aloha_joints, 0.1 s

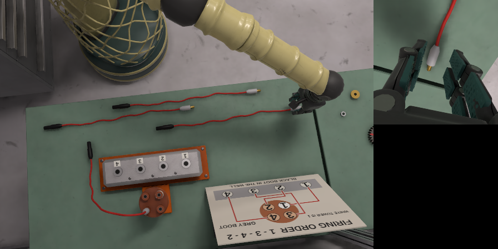R joints 101 7 20 42 -25 -62 -27, 1019 -216 71, -1 -1 -100, -59 81 0, 38. Torso joints 708. Camera 779 -643 1175, -8 16 -98, 89 45 0
[1.760, 0.119, 0.355, 0.734, -0.430, -1.084, -0.468, 0.34, 0.708]

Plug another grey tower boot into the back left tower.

[1.754, 0.118, 0.355, 0.730, -0.429, -1.082, -0.465, 0.34, 0.708]
